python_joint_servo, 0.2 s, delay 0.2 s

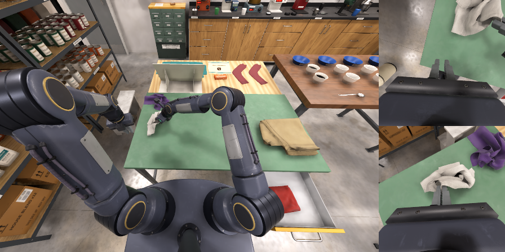R joints -22 70 13 72 -20 17 -24, 567 203 930, 28 55 -79, 89 -45 1, 2. L joints -19 25 -44 108 2 44 -8, 421 331 1003, 5 -4 -100, 25 -97 5, 12. Torso joints 588. Base. Head 0 55. Camera 46 2 1590, 57 0 -82, 0 -100 0
right.servo_j([-0.389, 1.225, 0.225, 1.263, -0.348, 0.305, -0.424])
right.gripper.move(0.002)
left.servo_j([-0.325, 0.433, -0.763, 1.881, 0.039, 0.774, -0.148])
left.gripper.move(0.012)
torso.move(0.588)
base.move(0.000, 0.000, 0.000)
head.move(0.000, 0.960)

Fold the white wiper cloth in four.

right.servo_j([-0.369, 1.090, 0.249, 1.324, -0.351, 0.461, -0.458])
right.gripper.move(0.000)
left.servo_j([-0.181, 0.334, -0.631, 1.951, 0.124, 0.699, -0.463])
left.gripper.move(0.020)
